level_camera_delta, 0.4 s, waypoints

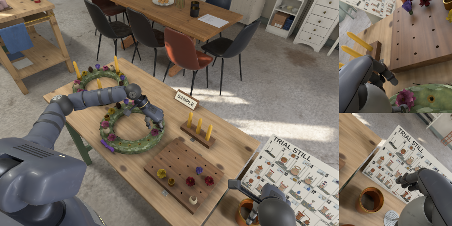R 297 653 226, 0 100 0, 65 0 76, 96, tips 15 -12 123, 21 106 124, 4 106 125, -13 107 122, -28 104 102. L -42 808 640, 0 100 0, -94 0 33, 24, tips 15 -21 124, 15 -73 125, 6 -45 63, -10 -42 56, -22 -41 51. Base. Camera 869, 3 73 68, 100 -4 0

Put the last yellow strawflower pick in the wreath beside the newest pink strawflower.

R500500500 L523477367501490500504t500503500i500498500m500502511r500501509l500502506 B500500500
